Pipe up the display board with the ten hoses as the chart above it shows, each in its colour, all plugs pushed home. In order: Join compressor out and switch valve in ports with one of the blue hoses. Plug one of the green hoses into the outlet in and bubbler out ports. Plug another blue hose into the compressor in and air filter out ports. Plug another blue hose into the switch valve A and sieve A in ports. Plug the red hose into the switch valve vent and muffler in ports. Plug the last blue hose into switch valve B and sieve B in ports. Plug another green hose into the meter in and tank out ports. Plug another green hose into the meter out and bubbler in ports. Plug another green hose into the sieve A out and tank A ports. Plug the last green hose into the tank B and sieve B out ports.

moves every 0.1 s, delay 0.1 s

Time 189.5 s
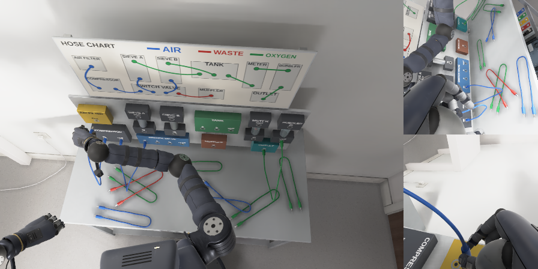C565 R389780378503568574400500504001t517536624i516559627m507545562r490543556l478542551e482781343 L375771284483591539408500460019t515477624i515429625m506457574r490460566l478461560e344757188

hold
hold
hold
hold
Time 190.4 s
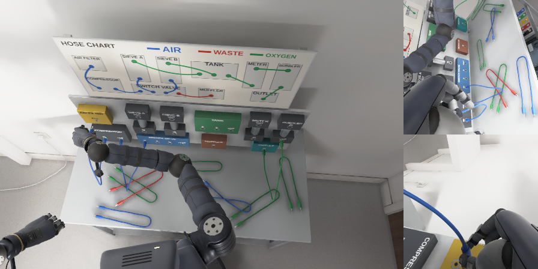C565 R389780378502568573400500503001t516537624i516560627m507545563r490543556l478542551e482781343 L375771284483591539408500460019t515477624i515429625m506457574r490460566l478461560e344757188

R500514512496495500500
R500517515495494500500t500515494
R501515516495494500500
R501510514497496500500
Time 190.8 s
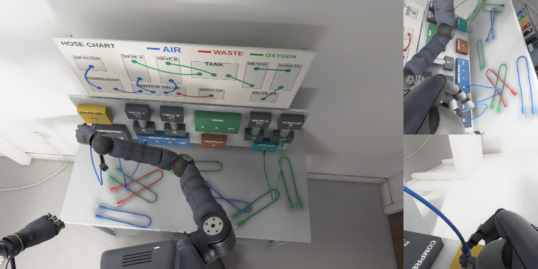C565 R388787383497573569400500495001t516537624i516560627m507545563r490543556l478542551e485782344 L375771284483591539408500460019t515477624i515429625m506457574r490460566l478461560e344757188

R500506511498498500500
R500503508
R501500506500500501500
R501499504
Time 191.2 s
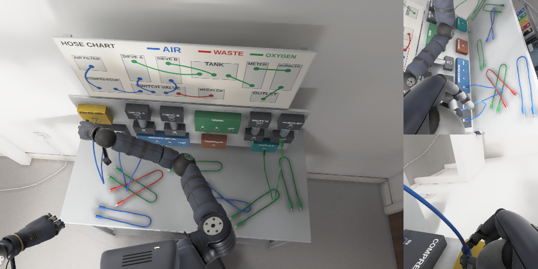C565 R388789387495574567400500493001t515537624i516560627m507545563r490543556l478542551e486782345 L375771284483591539408500460019t515477624i515429625m506457574r490460566l478461560e344757188

R501500502
hold
hold
hold
hold
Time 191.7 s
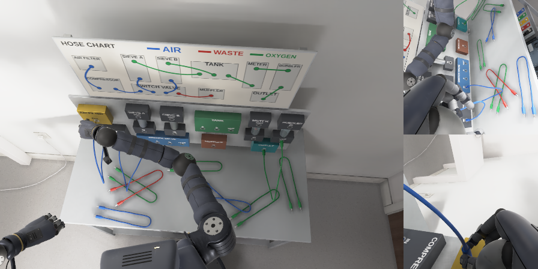C565 R389789388495574567400499493001t515537624i516560627m507545563r490543556l478542551e486782345 L375771284483591539408500460019t515477624i515429625m506457574r490460566l478461560e344757188

hold
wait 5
R501500501
R502500502
hold
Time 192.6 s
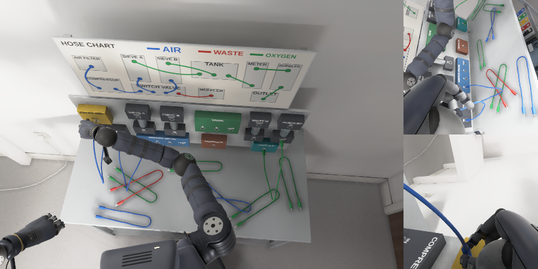C565 R389789388495574567400499493001t515537624i516560627m507545563r490543556l478542551e487782345 L375771284483591539408500460019t515477624i515429625m506457574r490460566l478461560e344757188

R501500501
R500500501
R500500503
R500500503
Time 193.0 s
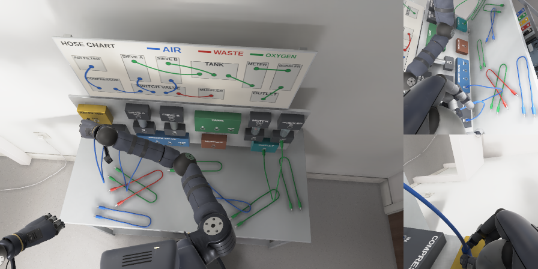C565 R389789389495574567400499493001t515537624i516560627m507545563r490543556l478542551e487782345 L375771284483591539408500460019t515477624i515429625m506457574r490460566l478461560e344757188

R501500503
hold
hold
R500499501
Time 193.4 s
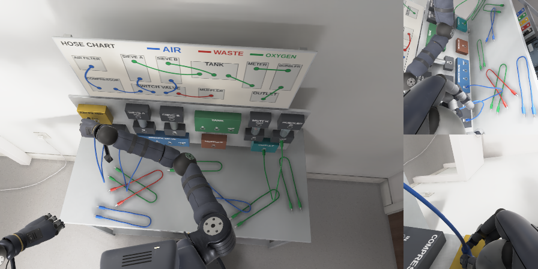C565 R389789390495574567400499493001t515537624i516560627m507545563r490543556l478542551e487782345 L375771284483591539408500460019t515477624i515429625m506457574r490460566l478461560e344757188

hold
hold
R499500501500504500500
R498500501500507500500
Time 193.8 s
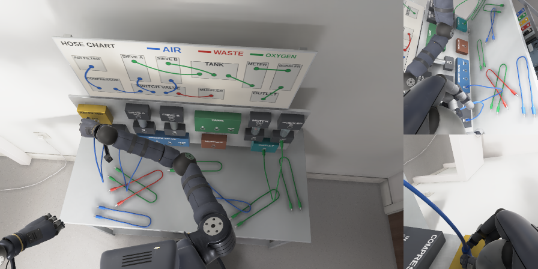C565 R389789390496574567400499495001t515537624i516560627m507545563r490543556l478542551e486781345 L375771284483591539408500460019t515477624i515429625m506457574r490460566l478461560e344757188

R500501505501506500500
R503501509
R504502510t501516495i503481493
R505502512t501519493i504478491
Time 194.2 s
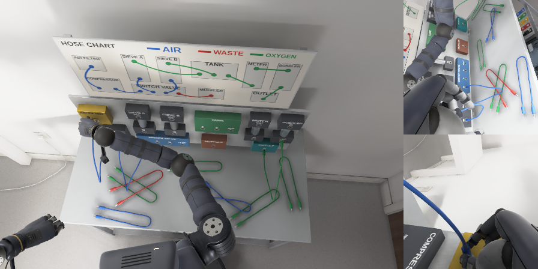C565 R389789391499574568400499500000t516537624i516560627m507545563r490543556l478542551e485781345 L375771283483591539408500460019t515477624i515429625m506457574r490460566l478461560e344757188

R505502513500501500500t501522491i504475489
R505502516501501499500t501525489i502473487
R505503516501501499500t500527488i500469485
R505503516t501529486i505466483
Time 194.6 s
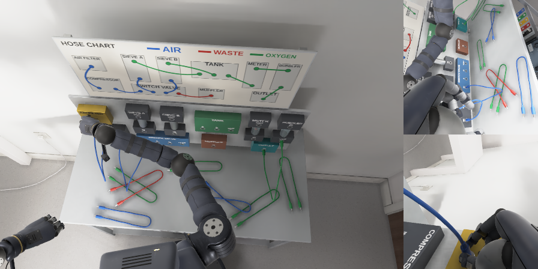C565 R389789393500573568400500500000t517538624i516560626m507545563r490543556l478542551e485781345 L375771283483591539408500460019t515477624i515429625m506457574r490460566l478461560e344757188

R505503513
R505503511t500528487
R502502505500501500500
R499500496499500500500
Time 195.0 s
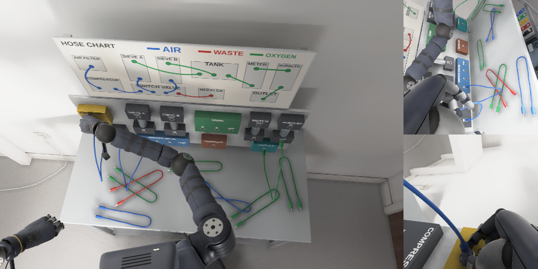C565 R389789394499573568400499500000t517538624i515560626m507545563r490543556l478542551e485780345 L375771283483591539408500460019t515477624i515429625m506457574r490460566l478461560e344757188

R499500494
R499500494
hold
R499499494
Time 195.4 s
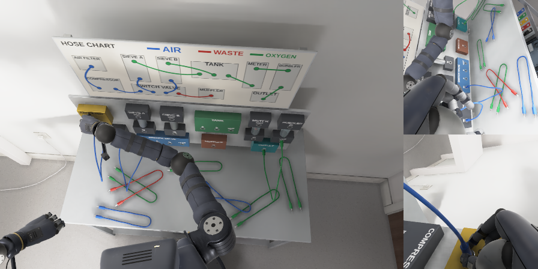C565 R389789394500574567400499500000t515538624i515560626m507545563r490543556l478542551e485780345 L375771284483591539408500460019t515477624i515429625m506457574r490460566l478461560e344757188

R498499495 L500499498
hold
hold
hold
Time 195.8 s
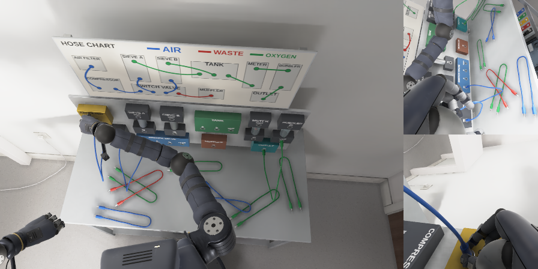C565 R389789394500574567400499501000t515538624i515560626m507545563r490543556l478542551e484780345 L375771284483591539408500460019t515477624i515429625m506457574r490460566l478461560e344757188

hold
R499499494t502522491i505474489
R499499495t501508497i502491497 L500500499
R499499495t500499500i500501500
Rt500498500i500502500
Rt500497500i499503500
Rt500497500i499503500
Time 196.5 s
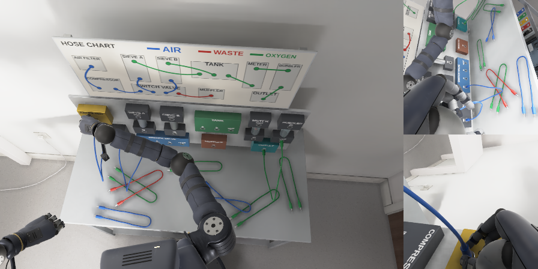C565 R389789393500574567400499500004t514535624i515562627m507545563r490543556l478542551e484781345 L375771284483591539408500460019t515477624i515429625m506457574r490460566l478461560e344757188

Rt501489500i500510499m500498503r500498504l500498504
Ri500508499m500497505r500499503l500499503
Ri500505499m500501506r500498506l501498506
Rm500500506r500499504l501500503
